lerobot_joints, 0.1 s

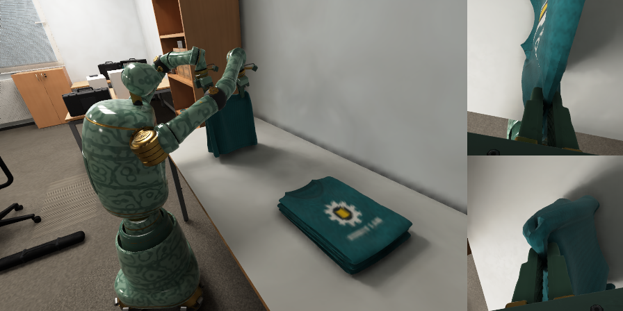R joints 122 -8 -66 37 -132 114 11, 656 60 322, 24 31 -92, 1 -95 -32, 7. L joints 150 22 -100 97 160 -110 108, 470 66 327, 14 0 -99, 0 -100 0, 7. Torso joints 196. Base. Camera 59 -1014 623, 38 79 -48, 88 -47 -9
{"right_j1.pos": 121.8, "right_j2.pos": -7.8, "right_j3.pos": -65.9, "right_j4.pos": 36.6, "right_j5.pos": -132.4, "right_j6.pos": 113.6, "right_j7.pos": 11.3, "right_grip.pos": 6, "left_j1.pos": 149.6, "left_j2.pos": 22.1, "left_j3.pos": -100.1, "left_j4.pos": 96.9, "left_j5.pos": 159.5, "left_j6.pos": -110.4, "left_j7.pos": 107.9, "left_grip.pos": 6, "t1.pos": 195.6, "forward.pos": 0.0, "left.pos": 0.0, "turn_left.pos": 0.0}

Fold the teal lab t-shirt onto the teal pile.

{"right_j1.pos": 122.9, "right_j2.pos": -10.2, "right_j3.pos": -65.7, "right_j4.pos": 29.5, "right_j5.pos": -132.0, "right_j6.pos": 111.5, "right_j7.pos": 8.2, "right_grip.pos": 5, "left_j1.pos": 148.6, "left_j2.pos": 20.8, "left_j3.pos": -100.3, "left_j4.pos": 93.7, "left_j5.pos": 158.9, "left_j6.pos": -111.0, "left_j7.pos": 106.5, "left_grip.pos": 5, "t1.pos": 195.6, "forward.pos": 0.0, "left.pos": 0.1, "turn_left.pos": 0.0}
